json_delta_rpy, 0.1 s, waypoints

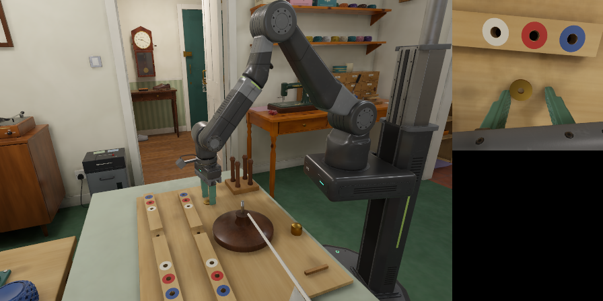R 575 72 26, 0 0 -100, 42 -91 0, 48. Base. Camera 569 852 470, -7 -94 -33, -100 8 -3

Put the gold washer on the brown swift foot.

{"arm": {"position": {"x": 0.0, "y": 0.3, "z": 8.1}, "rotation": {"roll": 0.1, "pitch": -0.1, "yaw": -0.6}}, "base": {"forward": 0.6, "left": 0.3, "turn_left": 0.0}}
